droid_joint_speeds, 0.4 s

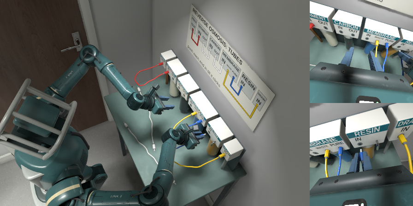R joints 114 32 -121 95 -127 49 83, 652 -149 212, 80 3 -60, 3 -100 -1, 12. L joints 116 21 -111 102 -125 70 95, 588 48 262, 82 2 -57, 3 -100 0, 45. Torso joints 397. Base. Camera 191 -608 1339, 25 52 -82, 90 -43 0

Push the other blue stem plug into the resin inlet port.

[-0.02, -0.02, 0.01, -0.05, 0.02, -0.02, -0.03, 1.00, 0.00, 0.00, 0.00, 0.00, 0.00, 0.00, 0.00, 0.59, 0.000, 0.000, 0.000, 0.000]
